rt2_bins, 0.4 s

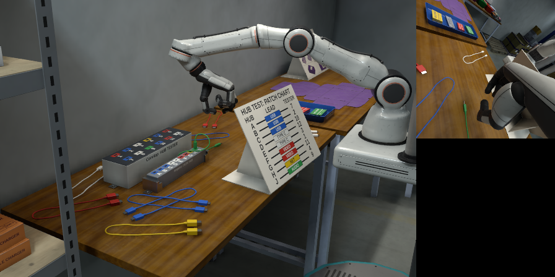R 644 159 1013, -7 2 -100, -74 -67 4, 8, tips 24 45 154, 25 88 156, 9 62 106, -14 57 94, -30 55 85. Base. Camera -183 1638 1560, 48 -80 -36, -86 -51 1

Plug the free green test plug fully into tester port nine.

0 126 140 100 125 121 24 240 128 128 128 128 128 128 128 128 128 128 128 128 128 128 128 128 128 128
